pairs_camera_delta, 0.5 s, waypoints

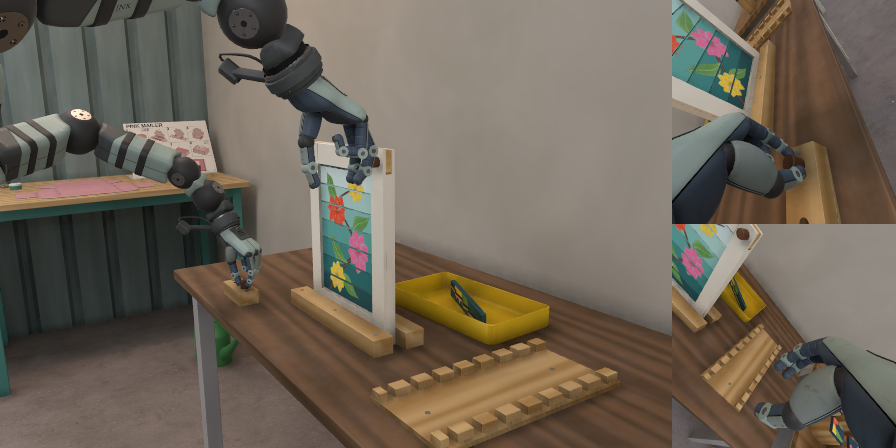R -1 -56 680, 3 98 21, 87 -13 47, 40, tips 13 13 104, 20 65 106, 5 66 105, -8 34 55. L -196 123 1240, 2 98 21, -86 -10 50, 5, tips 13 -27 104, 13 -52 105, 5 -37 57, -8 -34 51. Base. Camera 422, -3 -98 -21

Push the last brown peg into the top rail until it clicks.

R: position x=+0 y=+0 z=+0 rotation rx=+0.1 ry=+0.1 rz=-0.3 grip=+1 thumb thumb_x=+0 thumb_y=-1 thumb_z=+0 index index_x=+0 index_y=+1 index_z=+0 middle middle_x=+0 middle_y=+0 middle_z=+1 ring ring_x=+0 ring_y=+0 ring_z=+0 | L: position x=-1 y=-39 z=-8 rotation rx=-0.2 ry=-0.6 rz=+0.1 grip=-5 thumb thumb_x=+1 thumb_y=-11 thumb_z=-4 index index_x=+1 index_y=+12 index_z=-4 middle middle_x=+0 middle_y=+0 middle_z=-4 ring ring_x=+0 ring_y=-1 ring_z=-4
